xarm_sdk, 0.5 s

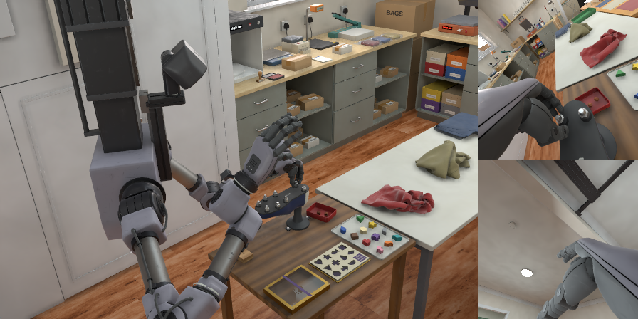R 429 -272 720, 91 39 9, 0 -23 97, 96, tips 15 -12 123, 26 105 124, 5 106 125, -16 106 122, -40 102 103. L 611 393 190, 1 -2 -100, -67 -74 1, 24, tips 15 -27 124, 22 -66 126, 5 -66 125, -11 -40 66, -27 -38 60. Base. Camera 178 -1334 1232, 10 88 -46, 99 -15 -7
right.set_servo_cartesian([428.8, -271.7, 720.0, 84.5, -12.1, 114.5])
right.set_gripper_position(850)
right.move_thumb(15.0, -12.1, 123.1)
right.move_index(25.9, 105.5, 124.4)
right.move_middle(5.0, 106.4, 125.3)
right.move_ring(-16.1, 106.2, 121.7)
right.move_little(-39.7, 102.0, 103.2)
left.set_servo_cartesian([610.5, 393.0, 190.2, 179.4, -1.1, -42.2])
left.set_gripper_position(212)
left.move_thumb(14.6, -27.3, 124.2)
left.move_index(22.2, -66.3, 125.6)
left.move_middle(5.0, -66.2, 125.4)
left.move_ring(-11.3, -40.3, 65.6)
left.move_little(-27.0, -37.5, 59.6)
base.move(0.0, 0.0, 0.0)

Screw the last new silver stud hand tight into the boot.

right.set_servo_cartesian([429.0, -271.5, 720.1, 84.5, -12.2, 114.5])
right.move_index(25.9, 105.4, 124.4)
right.move_ring(-16.1, 106.2, 121.8)
left.set_servo_cartesian([612.3, 393.9, 191.1, 179.8, 0.2, 22.4])
left.set_gripper_position(209)
left.move_thumb(14.6, -27.6, 124.1)
left.move_index(22.0, -66.2, 125.6)
left.move_middle(5.0, -66.3, 125.4)
left.move_ring(-11.5, -40.3, 65.7)
left.move_little(-27.3, -37.5, 59.7)
